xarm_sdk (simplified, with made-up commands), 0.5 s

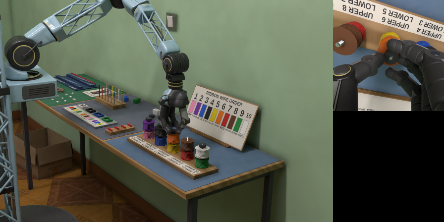R 571 -449 119, 0 0 -100, -34 94 0, 21, tips 0 -19 175, 30 5 172, 0 26 179, -30 5 172. Base. Camera -383 -2140 821, 45 84 -31, 88 -47 1
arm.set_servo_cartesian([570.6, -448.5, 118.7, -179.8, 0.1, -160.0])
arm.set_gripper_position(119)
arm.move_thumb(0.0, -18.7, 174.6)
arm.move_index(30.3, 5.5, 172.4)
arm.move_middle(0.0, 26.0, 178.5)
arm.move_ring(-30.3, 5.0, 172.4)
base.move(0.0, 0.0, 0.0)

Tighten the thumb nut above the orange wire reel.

arm.set_servo_cartesian([570.3, -445.2, 116.5, -179.9, 0.1, -160.9])
arm.set_gripper_position(130)
arm.move_thumb(0.0, -19.8, 174.7)
arm.move_index(30.3, 6.2, 172.5)
arm.move_middle(0.0, 27.0, 178.5)
arm.move_ring(-30.3, 5.7, 172.5)
base.move(0.1, 0.0, 0.0)
